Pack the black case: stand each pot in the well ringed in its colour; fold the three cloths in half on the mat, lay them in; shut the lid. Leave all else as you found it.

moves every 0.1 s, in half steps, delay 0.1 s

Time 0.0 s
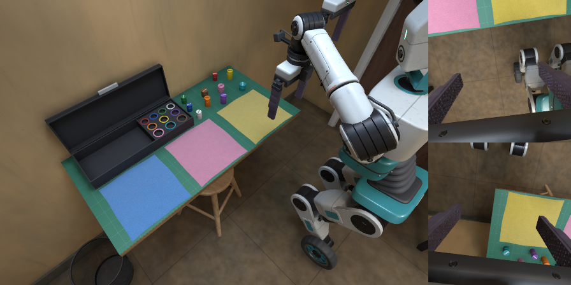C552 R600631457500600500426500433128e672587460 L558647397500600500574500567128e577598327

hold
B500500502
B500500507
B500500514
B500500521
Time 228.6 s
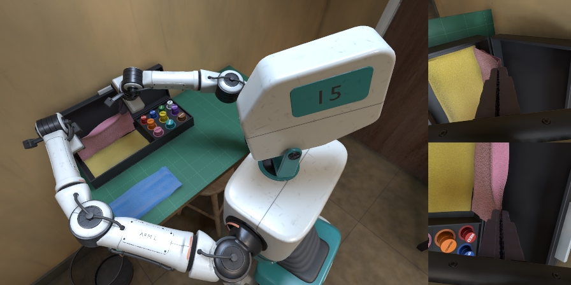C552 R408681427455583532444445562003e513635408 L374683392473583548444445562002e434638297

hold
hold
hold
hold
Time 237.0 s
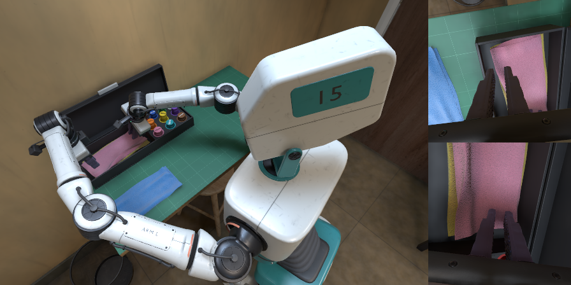C552 R412711421464591522439459568015e511649410 L392692373501598518433487574016e435637301

R510506492
R510506492
R510506492
R511506494
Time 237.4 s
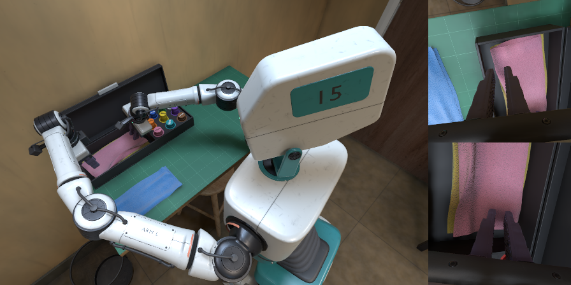C552 R413711420464591522439459568015e513648413 L392692373501598518433487574016e435637301

R507500496
R504492499
R504478494
R509460490497500499500
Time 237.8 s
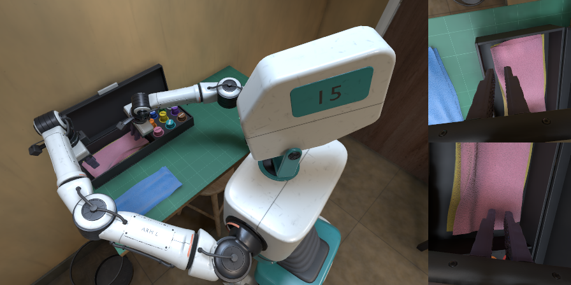C552 R415710419464591522439459568016e513647414 L392692373501598518433487574016e435637301

R519446481494500494500
R526436470490500491500
R536438458485500486500
R545448451482500483500
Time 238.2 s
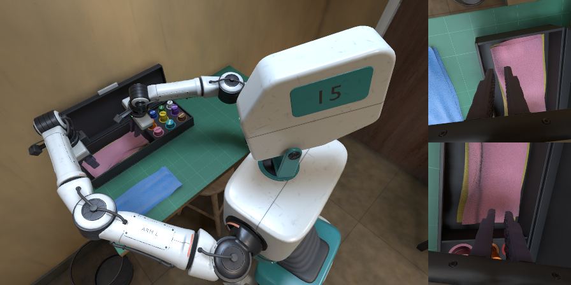C552 R418699415467593518437464569016e515641414 L392692373501598518433487574016e435637301

R536468462485500486500
R517488482
hold
hold
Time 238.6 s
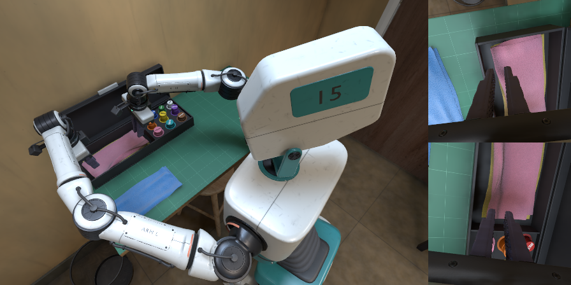C552 R425692407475597509435477572016e515637414 L392692373501598518433487574016e435637301

R502500499499500498518 L501500497500500500518
R508500491497500497500 L506500492497500499500
R513500483497500497500 L511500483
R521500476497500497500e508488510 L521500474497500499500
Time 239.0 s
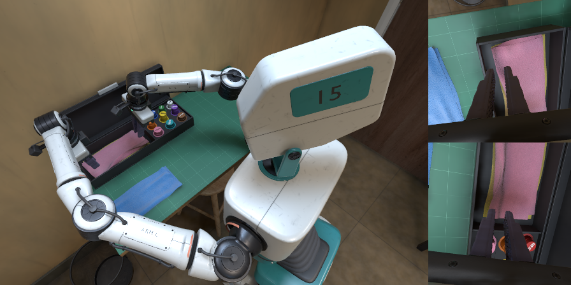C552 R426692407477597508435479573016e515637414 L392692372501599517433488574016e435637300

R528500465496500495500 L526500466e492490452
R536500456 L532500457497500499500e495488442
R542500450496500495500 L536500452497500499500
R545500447496500495500 L541500448497500499500
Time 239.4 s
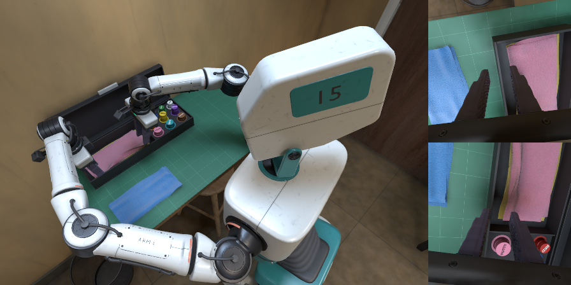C552 R432692399479598506434482573034e518634417 L398692365501599515433489574034e434635290

R545500447496500495500 L541500446497500497500
R547504446496500495500 L541502446497500497500
R545506447496500493500 L541506448
R545510447496500493500 L539510448497500499500
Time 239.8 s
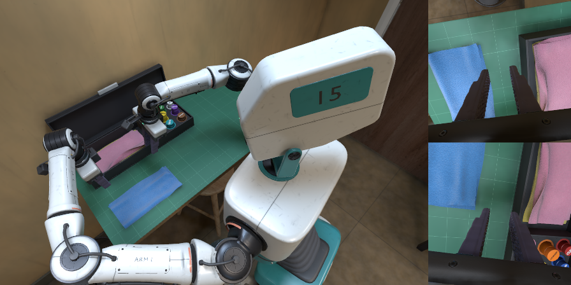C552 R442692388482598503434486573034e520632420 L407692353502599513433491574034e434635275

R545514447496500495500 L539514447497500497500
R544520449496500495500 L539518448497500497500
R544522449496500495500 L539522448497500497500e512508449
R543526447496500495500 L538526449495500498500
